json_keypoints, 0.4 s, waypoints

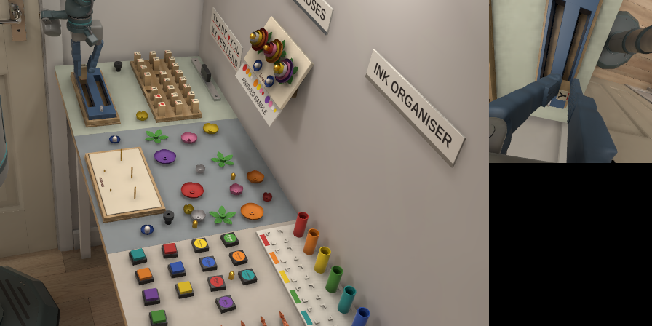R 444 102 929, -2 0 -100, -96 28 1, 17. Base. Camera -222 -1349 1886, 54 57 -62, 79 -60 13
{"arm": {"points": [446.2, 101.7, 1048.7, 462.0, 96.8, 928.5, 426.8, 107.1, 929.0]}, "base": [0.0, 0.0, 0.000]}

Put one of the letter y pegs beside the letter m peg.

{"arm": {"points": [446.0, 101.7, 1043.8, 454.0, 99.4, 923.7, 434.8, 105.0, 924.0]}, "base": [0.1, 0.0, 0.000]}
